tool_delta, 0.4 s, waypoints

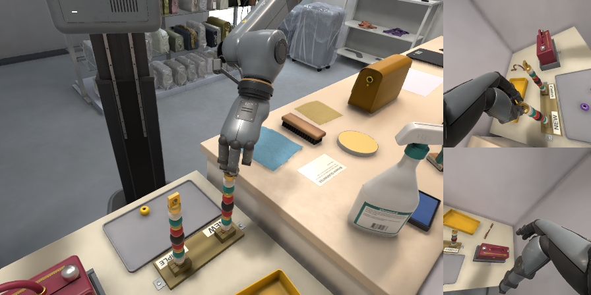R -323 55 361, 0 100 0, 24 0 -97, 96, tips 17 -13 122, 29 106 123, 6 107 125, -18 107 121. L 35 361 415, -1 100 2, 31 -1 95, 3, tips 17 -37 123, 24 -57 125, 6 -56 123, -14 -42 57. Base. Camera 606, 3 61 79, 100 -4 0

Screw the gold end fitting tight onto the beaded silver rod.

R499501501 L499498500500500565497t501494498i500506498m500503499r500500500 B500500500
